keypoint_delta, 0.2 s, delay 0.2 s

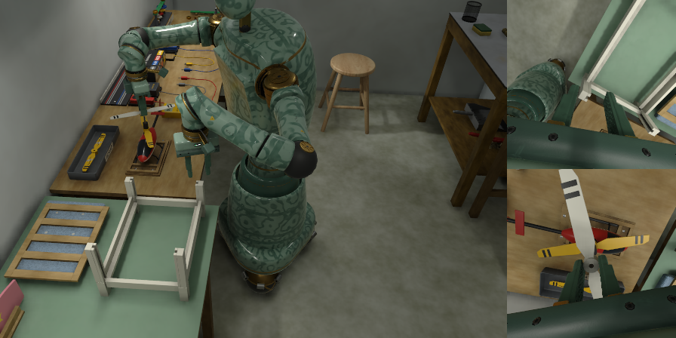R -353 814 1251, 0 100 -1, 41 -1 -91, 21. L -131 785 909, 0 100 -1, -97 0 -25, 38. Base. Camera 1768, 1 65 76, 100 -2 0

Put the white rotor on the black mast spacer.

R501507498502500496498500505 L500500500 B500500500
